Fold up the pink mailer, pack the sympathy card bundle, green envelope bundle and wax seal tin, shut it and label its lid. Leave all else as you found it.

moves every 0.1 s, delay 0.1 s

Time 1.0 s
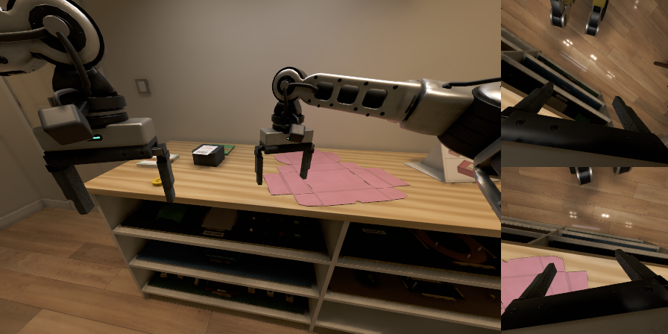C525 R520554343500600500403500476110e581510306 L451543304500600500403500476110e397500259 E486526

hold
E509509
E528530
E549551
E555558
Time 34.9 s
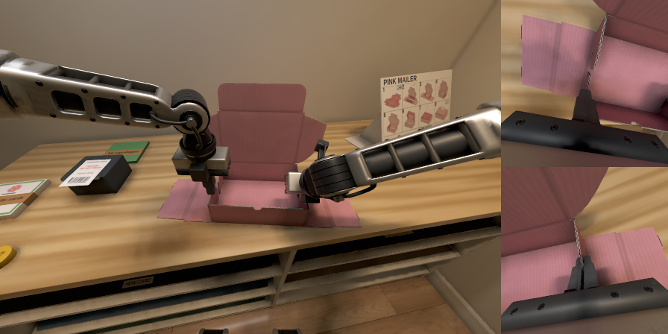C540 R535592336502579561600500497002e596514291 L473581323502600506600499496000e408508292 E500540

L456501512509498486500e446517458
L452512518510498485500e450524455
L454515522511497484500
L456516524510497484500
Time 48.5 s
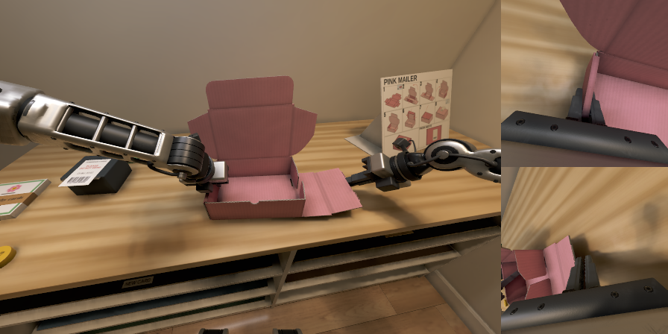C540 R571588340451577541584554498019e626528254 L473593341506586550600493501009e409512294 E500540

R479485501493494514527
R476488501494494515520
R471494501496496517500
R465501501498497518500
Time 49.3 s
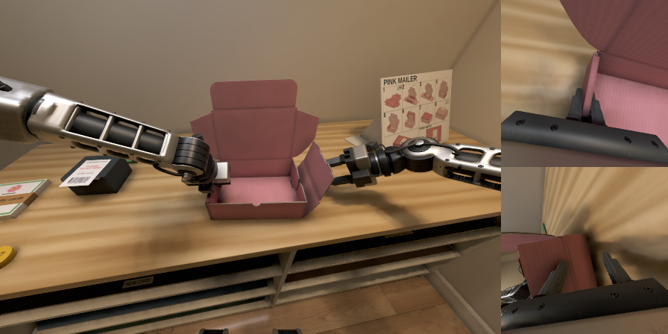C540 R546584340423557529559581499065e622531265 L474594341503586550600496501009e411512295 E500540

R474496501500501487500 L502501500500500502500
R476492501501501484500 L502501500500500502500
R476491500503503483500e479461521
R475494499505504484500e477462520
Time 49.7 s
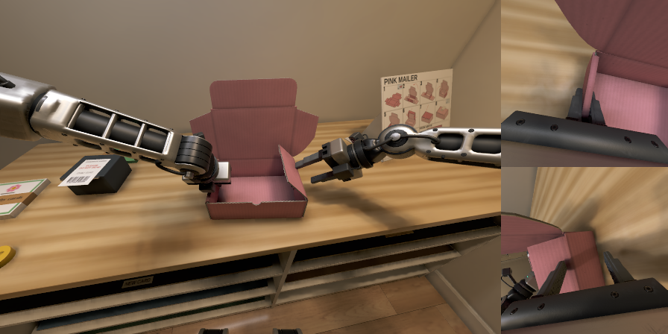C540 R538581341435570531573568499070e618521271 L473593341500586550600499501009e412511295 E500540

R484498500504503490500
R495500500501501496500
hold
hold
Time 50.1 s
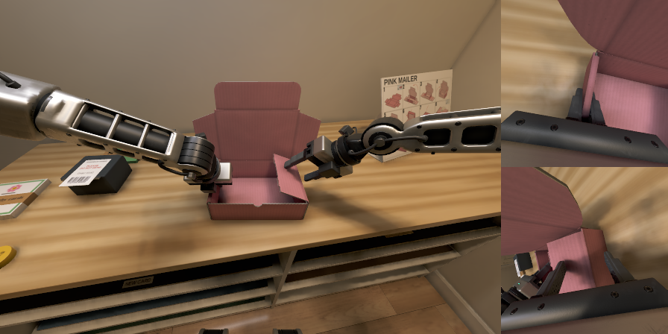C540 R532580340445575536581559499071e612511276 L474594341500586550600500501009e413511296 E500540

hold
R497503502502500495500e493495506
R493504503503501491500e488491510
R491503503504501490500e485491512
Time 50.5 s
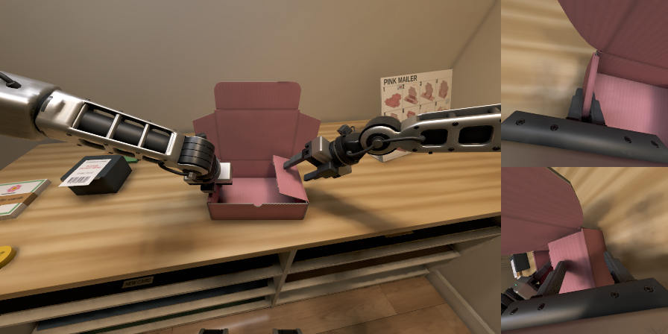C540 R531581341450578538584554500071e609509278 L474593341500586550600500501009e413511296 E500540

R492504503504501490497e487494512
R495507502504502490500e490500511
R498510501504502490494e493506510
R500512500504502490500e495510509
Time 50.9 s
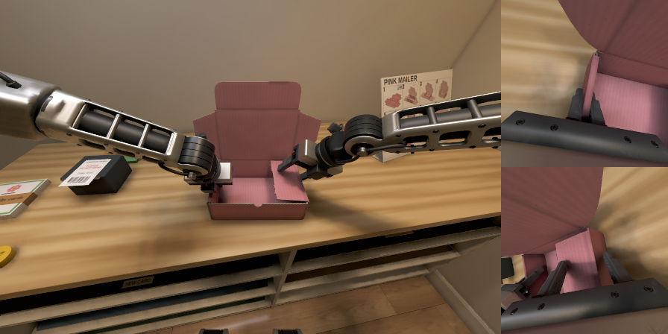C540 R529583342461581543590543500062e606508281 L474593341500586550600500501009e414511296 E500540

R502513500503502490495e494511510
R504514500502501487500e491510512
R506516501500500484494e486508515
R506514500498500482500e481501516
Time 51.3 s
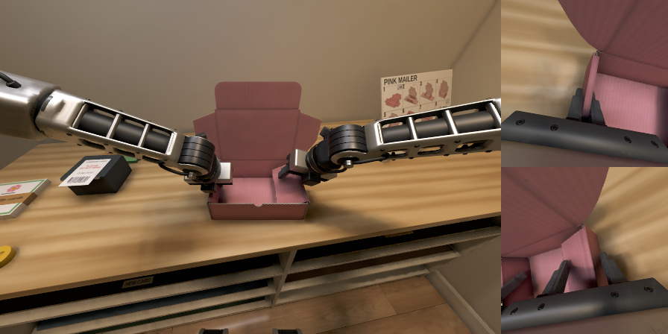C540 R530588342476585548596527500052e603512286 L474593341500586550600500501009e413511296 E500540

R504511500497500483494e476495516
R503509500496499484500
R504509500496500484494
R506506500498500486500
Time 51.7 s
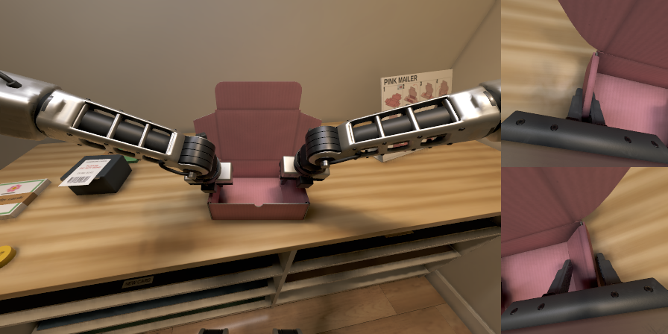C540 R532593342500590543600500500040e591510294 L474593341500586550600500500009e414511296 E500540

R507503500499500489494
R508501500500500492500
R507500500501500494494 L499501501
R506500500505500495500e499502501
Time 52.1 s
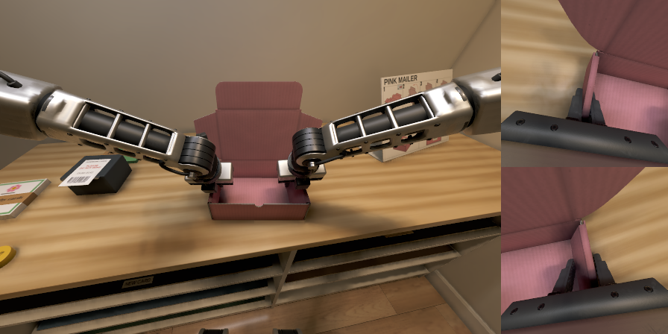C540 R533593341510590543599489501032e587509295 L475593341500586550600499500009e414511296 E500540

R506501501508499494494e501508502
R505502501506500496500e501507502
R503502501503501497494e499503502
hold
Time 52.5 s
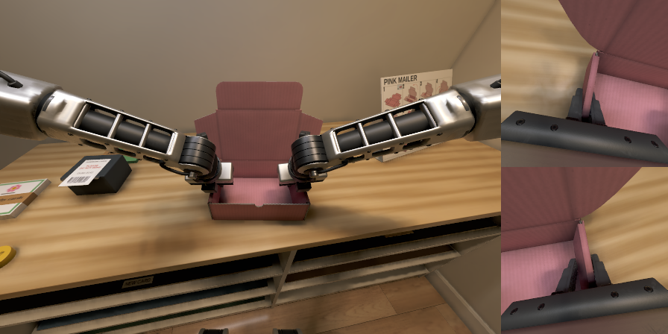C540 R534593341512586550599485501026e588511295 L475594341500586550600500500009e414511296 E500540

R502502501501501497494
hold
R501502500500500498494
hold
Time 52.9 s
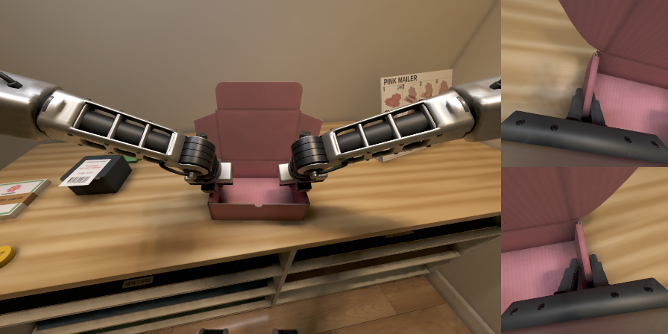C540 R535593341513585550599485500021e588511295 L475593341500586550600500500009e414511296 E500540

R500503500500500498494
hold
R499503500500500498494
hold
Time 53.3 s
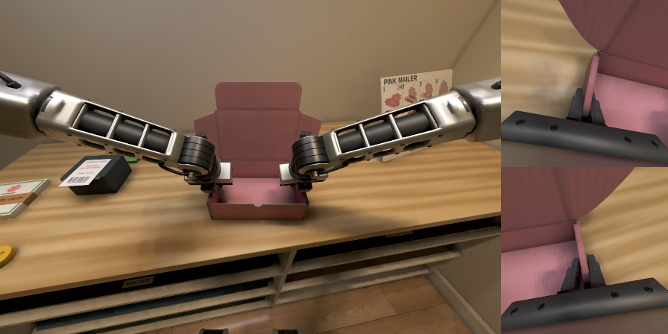C540 R535593342513585550599485501016e588511295 L474593341500586550600500500009e413511296 E500540

hold
R500510500500501498509
R501516499
R501519499500501498509
R501521498
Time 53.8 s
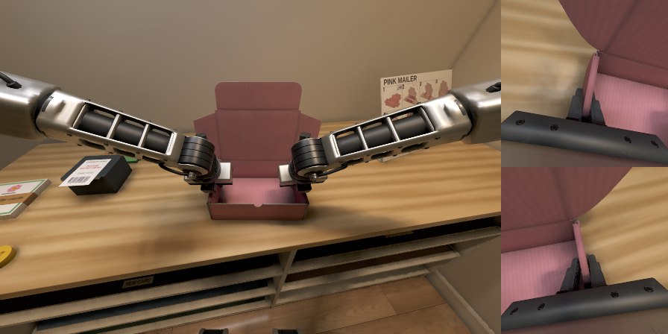C540 R535594342513585551599484500018e588512296 L474594341500586550600500500009e414511296 E500540

R501520499501500499509
R501520500
R500520501
hold
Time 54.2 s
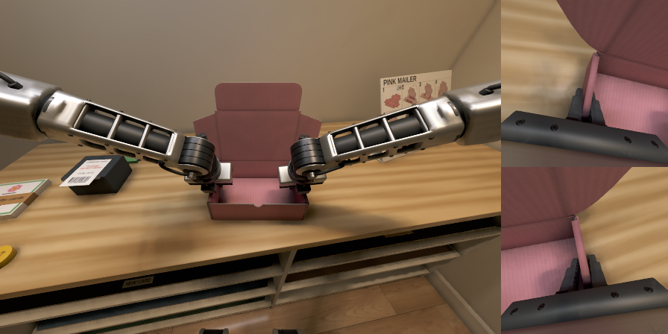C540 R535596341514587547599484500019e588513297 L474594341500586550600500500009e414511297 E500540

hold
R501519501505500498510
hold
R501519502
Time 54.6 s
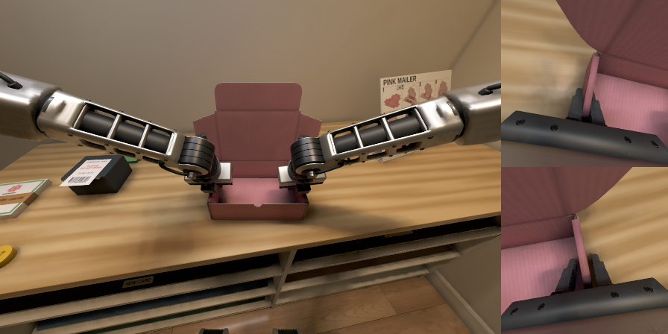C540 R535596341514588545599484501029e588513297 L474594341500586550600500500009e414511297 E500540

R501518502507501499500
hold
R501518502507501498497
R502518502507501498496
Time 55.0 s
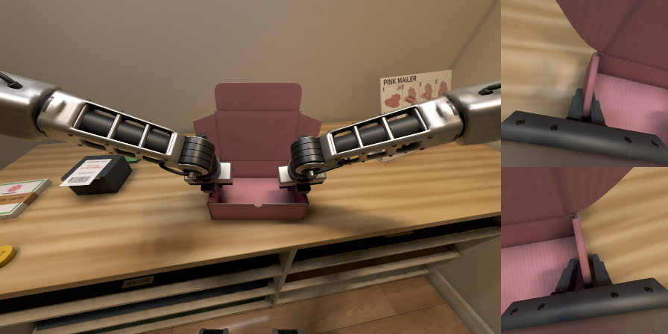C540 R535596341513588545599484502029e588513297 L474594341500586550600500500009e414511297 E500540

hold
R502518502507502499497
hold
hold
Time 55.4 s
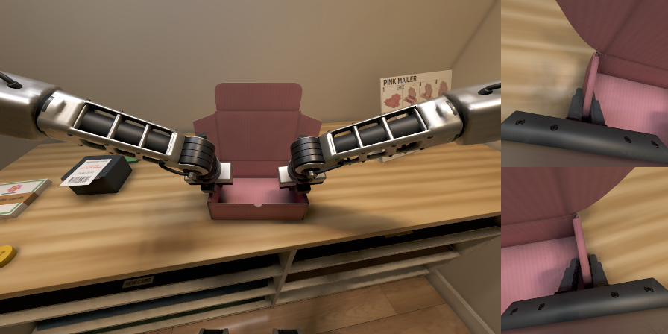C540 R535596341513588545599484502022e588513297 L474594341500586550600500500009e414511297 E500540

R501505502507502498514
R500492501506502499500e498494499
R499476499503502504500e506486492
R498462497498502509500
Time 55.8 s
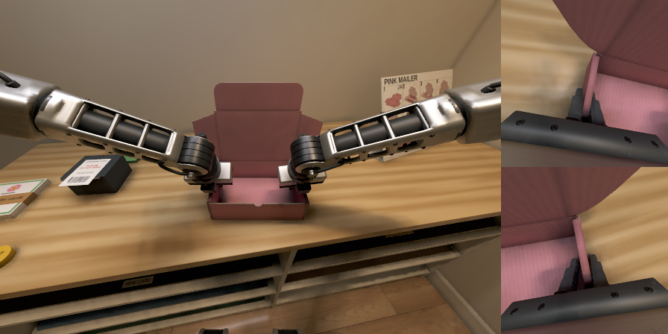C540 R535595340514588545599484501022e588512296 L474593341500586550600500500009e413511296 E500540

R498457496494501511500
R496461496492500511464 L501501502
R491472500492500507500 L510501513
R486484504492500502500 L519501525e523501510
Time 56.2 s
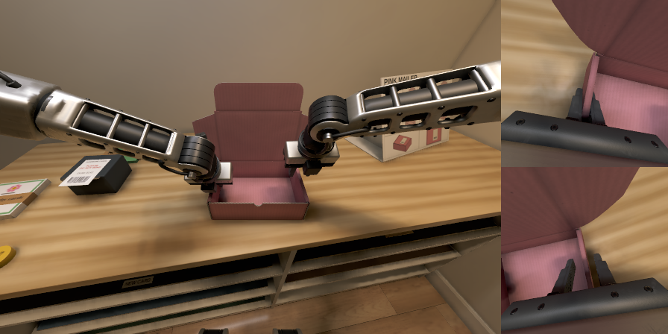C540 R534578339502593538600498500034e596506289 L474593341500586550600500500009e414511296 E500540

R483490506493500500500 L523501531
R484491506494500500500 L522501528
R490494504496500500500 L514501517
L505501506500500500527
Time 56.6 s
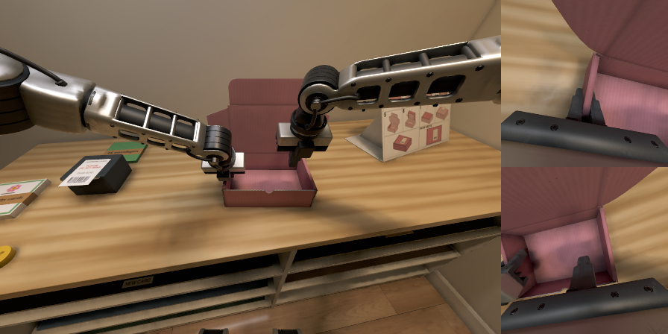C540 R527572341500596527600500500000e589504292 L484593353500587550600500500009e425513301 E500540

hold
R500501500
hold
hold
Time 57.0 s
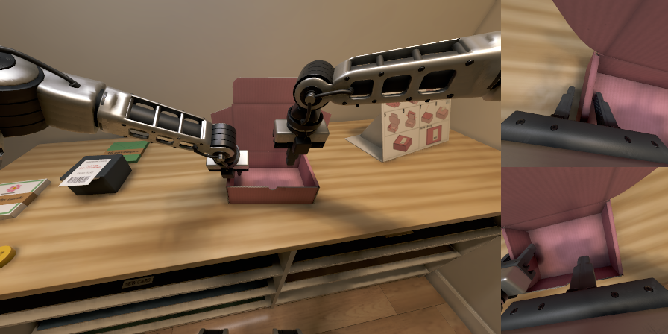C540 R527572341500596526600500500000e589504292 L484594354500587550600500501036e425513301 E500540

hold
hold
hold
L499500500
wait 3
L500474494
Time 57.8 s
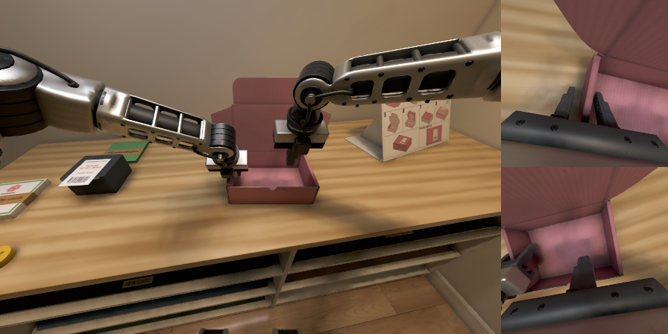C540 R527572341500596526600500500000e589504292 L484594354500587550600500501036e425513301 E500540

L498450486
L486450477e478469481
L472467472500500501524e466475476
L455484475500499500500e456489473
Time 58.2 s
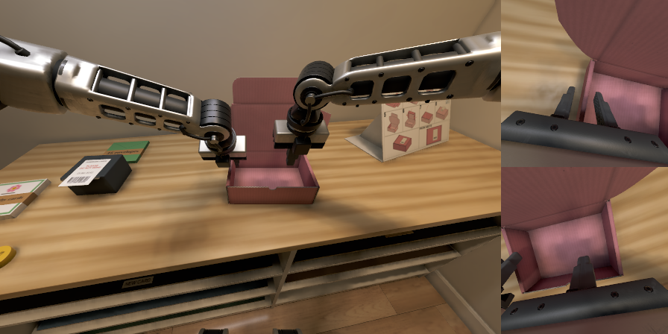C540 R527572341500596526600500500000e589504292 L482578349500586550600500500036e419504296 E500540

L443496480499498500500e449500469
L437501487498495500500e449506466
L435500493498492500500e454509464
L434499495498491499500e456520463
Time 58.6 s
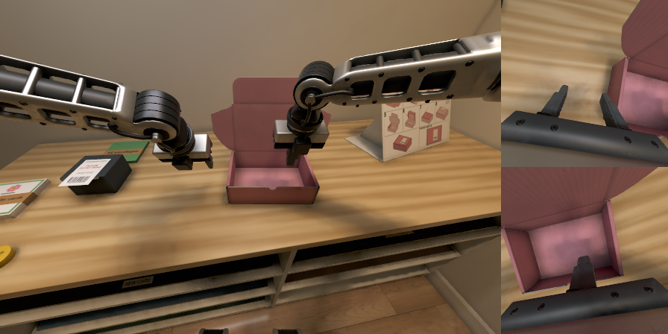C540 R527572341500596526600500500000e589504292 L456574339498587549600499505060e394503279 E500540

L434499495498490499500e459524461
L434499496498490500500e465526461
L435499496498491500500e471529462
L435499496498491500500e476525462
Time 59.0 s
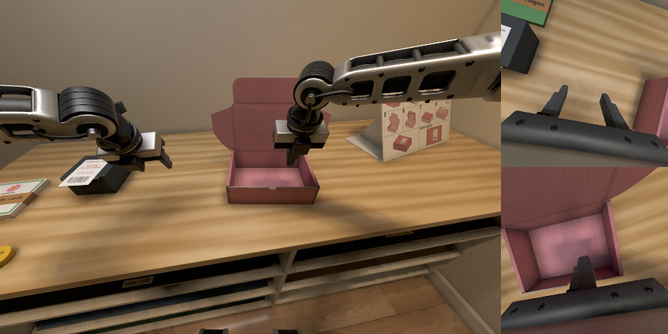C540 R527572341500596526600500500000e589504292 L432573338493588547598498518060e381512266 E500540

L434499495498490500500
L435498496498490499500
L435498496498490499500
L435498496498490500500
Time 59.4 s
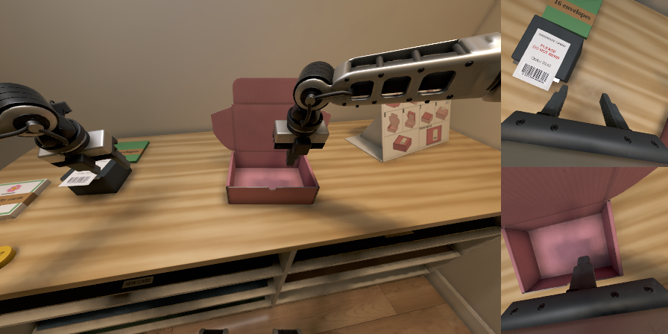C540 R527572341500596526600500500000e589504292 L400573335488590542594497533060e372524247 E500540

L435499495498491500500
L436501495498491500500
L436504495498490499500
L436507496498490499500
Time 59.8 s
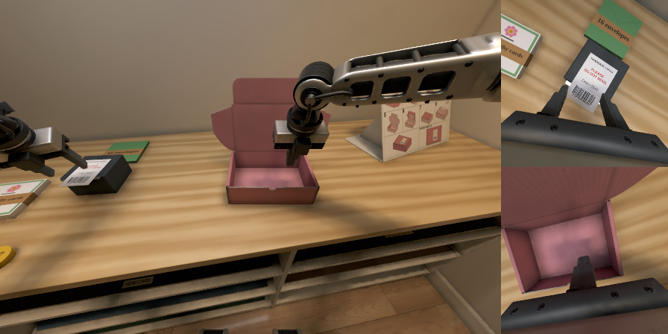C540 R527572341500596526600500500000e589504292 L376572333484591538590498544060e371527242 E500540

L436509496498491500500
L436511496498491500500
L437510496498490500500
L438509497498491500500
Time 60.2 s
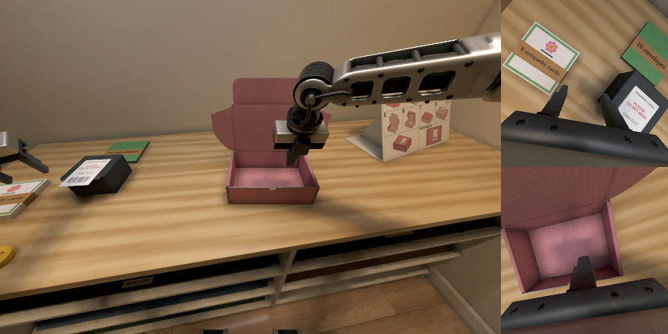C540 R527572341500596526600500500000e589504292 L348576331480593532583498556060e371528243 E500540

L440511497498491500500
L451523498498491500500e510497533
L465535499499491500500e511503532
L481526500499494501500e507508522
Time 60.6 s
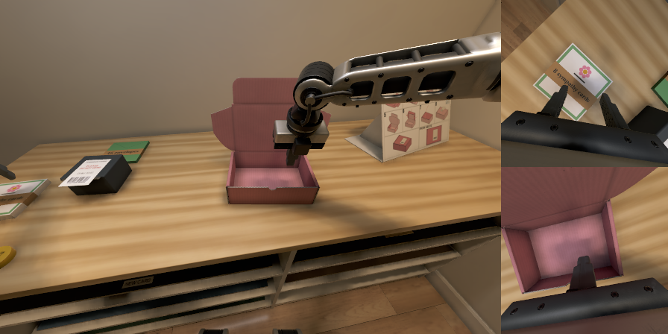C540 R527572341500596526600500500000e589504292 L321585329477594526573499568060e375527257 E500540

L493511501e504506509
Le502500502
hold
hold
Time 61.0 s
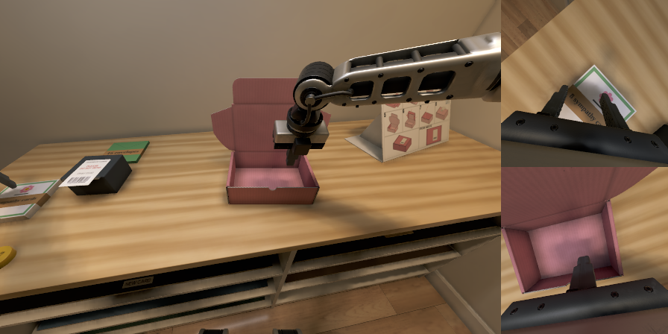C540 R527572341500596526600500500000e589504292 L318590329476594524571500571060e376528260 E500540

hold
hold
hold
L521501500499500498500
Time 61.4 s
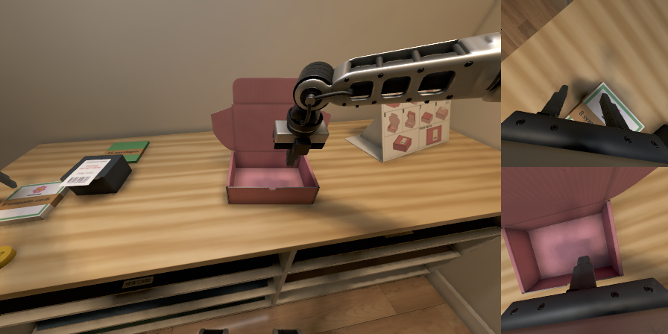C540 R527572341500596526600500500000e589504292 L318590329476594524571500571060e376528260 E500540

L542501499497500497500
L550501498497500497500
L547502498497500497500
L529501498
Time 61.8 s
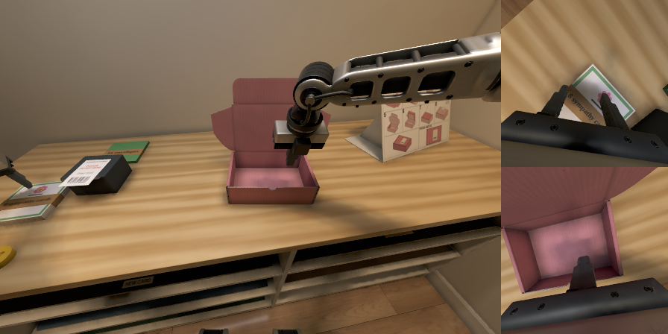C540 R527572341500596526600500500000e589504292 L332590329479595522571500571060e373527252 E500540

L510500499
hold
hold
L502505500
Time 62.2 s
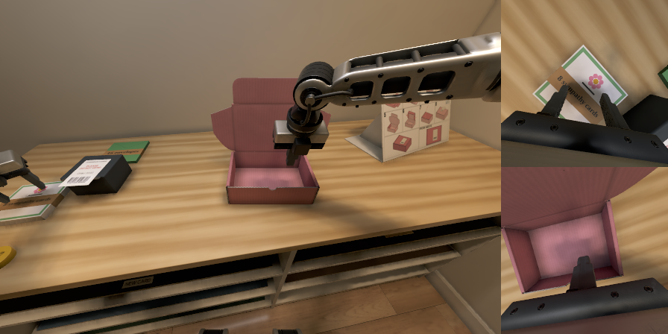C540 R527572341500596526600500500000e589504292 L339590329480596520571500571060e372527250 E500540

L503511499
L502514499
L501512499
L500507496
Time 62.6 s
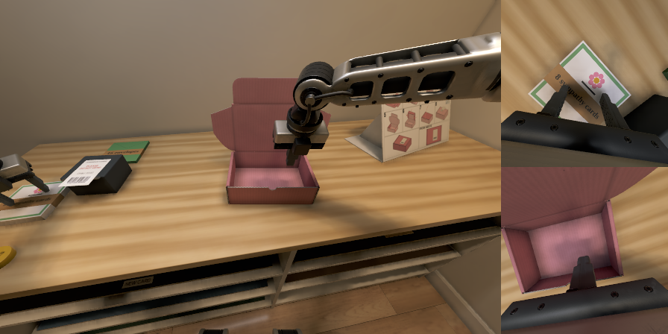C540 R527572341500596526600500500000e589504292 L340594328480596520571500571060e372528250 E500540

L500506491499502499500
R499500500 L500506484499503499500
L499506478499504499500
L499506475499504499500
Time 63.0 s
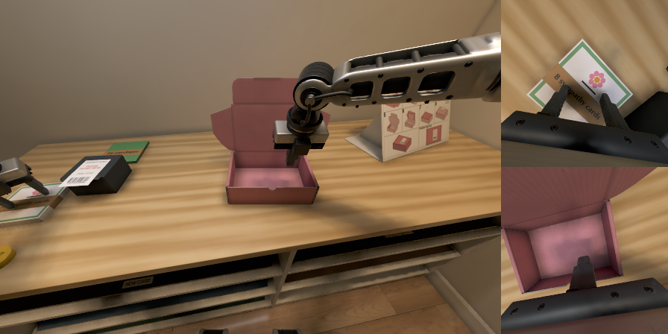C540 R527572341500596526600500500000e588504292 L340594326480596521573500569060e371529246 E500540

L501506475499505499500
L506506479499505499500
L513506483499505500500
L521505490502505501500
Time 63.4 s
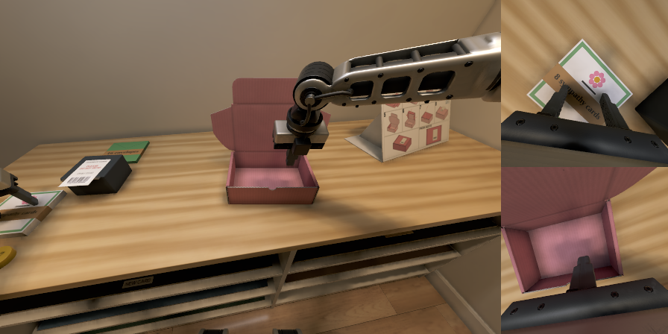C540 R527572341500596526600500500000e589504293 L342594317482596523578500563060e370533234 E500540

L527505496505505503500
L533505499506503504500
L539505500507501505500
L544505500507500505500
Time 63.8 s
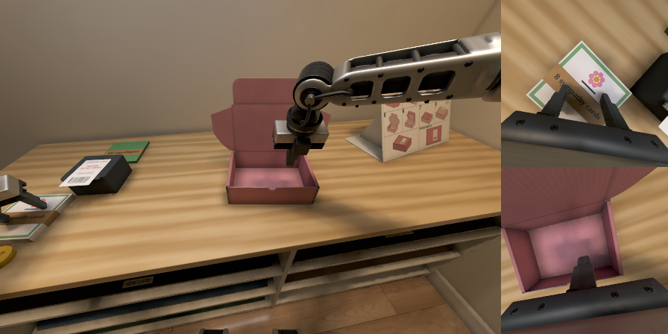C540 R527572341500596526600500500000e589504293 L352594315478593530581500559060e370535228 E500540

L549505500505500503500
L551506501500501499500
L552506502495501496500
L552506502492500494500
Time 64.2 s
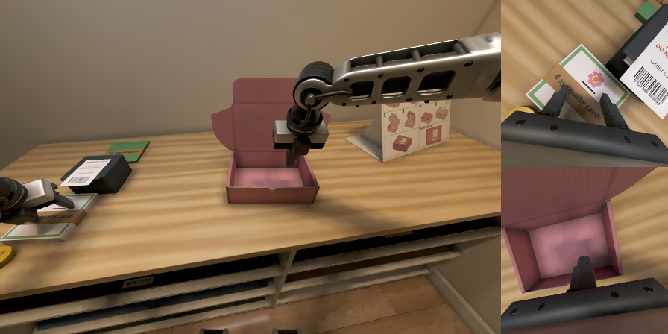C540 R527572341500596526600500500000e589504293 L371594316473589537581500559060e370535226 E500540

L552506501491500493500
L552506501491500493500
L552506501491500494500
Re500501500 L552506501494501495500e507487538
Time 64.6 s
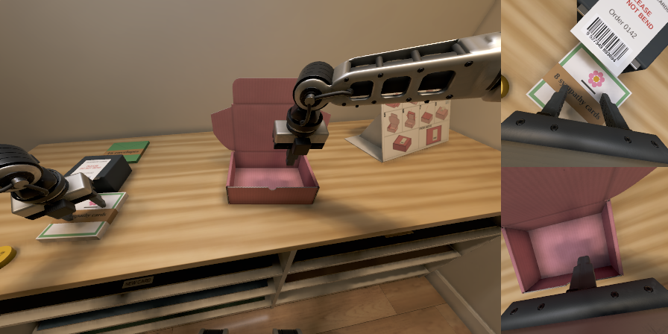C540 R527572341500596526600500500000e589504293 L395594317481595526581500559060e371531243 E500540

R497501501 L551506502
R482501501 L550506507
R465502500 L550506513499501499500
R456503500e463497514 L549505518
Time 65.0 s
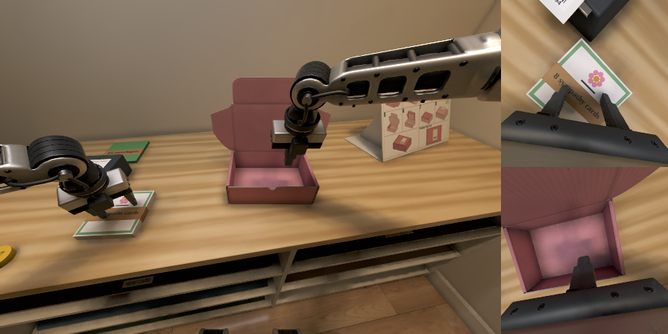C540 R524572341500596527600500500000e586504294 L413594319483596523581500558061e374526256 E500540

R455503501e461497512 L547505519499502499500
R456503501 L543505518
R456503500 L537505516
R455503501 L526505511500501499500
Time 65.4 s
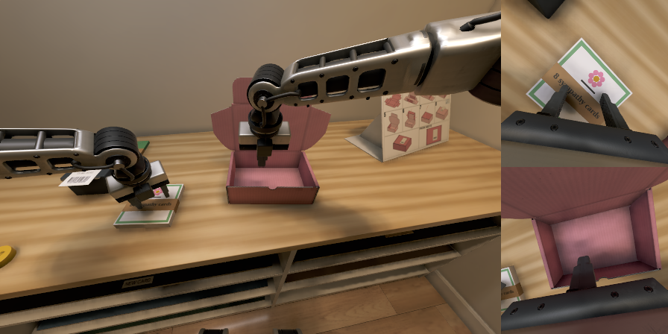C540 R505573341500596526600499500000e570504299 L432594327484596523582500557060e384522275 E500540

R456503501 L516503507
R456503500 L508493503e506493505
R456503499500500501500 L501482501500502500460
R459506493 L486484500500511500460
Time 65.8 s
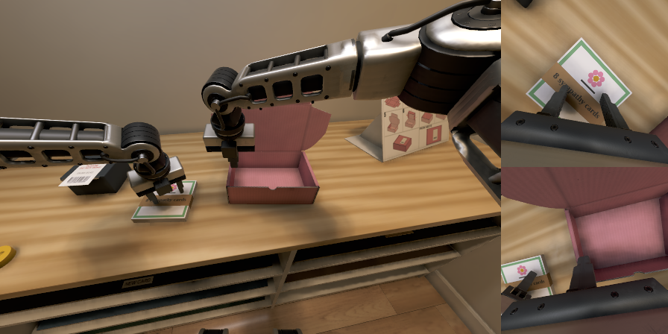C540 R484575341500597526600500500000e547507301 L440592330484596523583500556060e389519280 E500540

R463511485 L471495498499521499460
R470516476 L464502497499526499479
R478521472 L464503497500527500500
R487530479 L465503497500527500500
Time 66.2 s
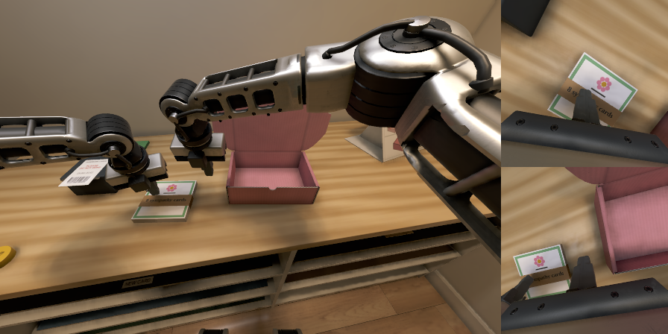C540 R470579335500597526600500500000e538510301 L430590329491596525594500534000e381521270 E500540

R493535489 L466503497499525500500
R498524495 L478502498500516501500
R500509498
hold
